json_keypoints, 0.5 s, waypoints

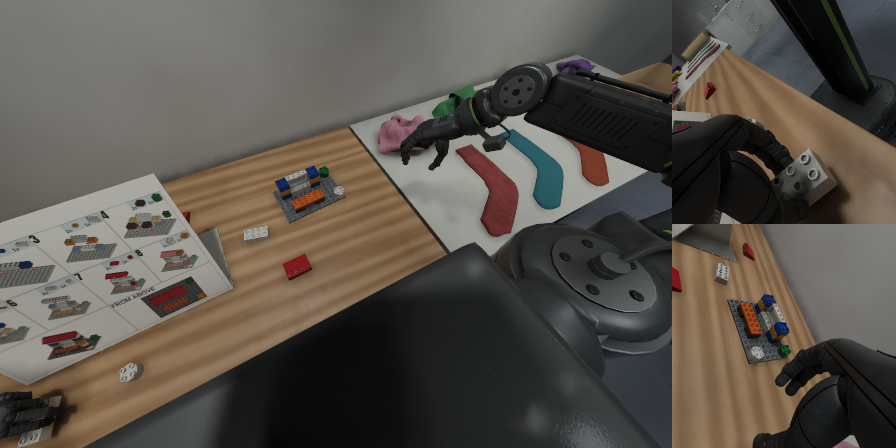R 366 -368 192, 0 0 -100, 76 65 0, 44, tips 13 11 104, 20 68 105, 5 68 105, -9 34 55, -18 32 50. L 260 498 35, 0 0 -100, 18 98 0, 26, tips 13 -20 104, 19 -58 105, 6 -58 105, -8 -34 51, -18 -33 46. Base. Camera 112 -29 560, 45 -23 -86, -45 -90 0
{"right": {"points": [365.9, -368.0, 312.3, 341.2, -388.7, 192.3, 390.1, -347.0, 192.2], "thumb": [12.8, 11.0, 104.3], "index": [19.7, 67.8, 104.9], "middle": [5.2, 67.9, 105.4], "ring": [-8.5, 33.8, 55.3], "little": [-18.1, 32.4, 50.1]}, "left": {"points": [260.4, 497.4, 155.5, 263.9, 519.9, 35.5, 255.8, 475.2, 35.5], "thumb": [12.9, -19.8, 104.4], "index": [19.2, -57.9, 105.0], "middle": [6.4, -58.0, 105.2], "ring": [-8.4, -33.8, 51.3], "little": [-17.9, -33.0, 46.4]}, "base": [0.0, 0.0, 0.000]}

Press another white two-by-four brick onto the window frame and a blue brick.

{"right": {"points": [365.7, -368.3, 312.3, 341.0, -388.9, 192.3, 389.8, -347.2, 192.3], "thumb": [12.9, 10.5, 104.3], "index": [19.6, 68.6, 104.8], "middle": [5.2, 67.8, 105.5], "ring": [-8.5, 33.8, 55.4], "little": [-17.8, 32.5, 49.5]}, "left": {"points": [291.9, 434.3, 262.6, 290.7, 450.2, 142.7, 292.8, 419.6, 142.6], "thumb": [16.5, -51.3, 91.0], "index": [18.2, -41.3, 100.2], "middle": [4.4, -41.5, 98.8], "ring": [-8.4, -34.2, 48.2], "little": [-17.9, -34.0, 44.1]}, "base": [0.0, 0.2, 0.000]}
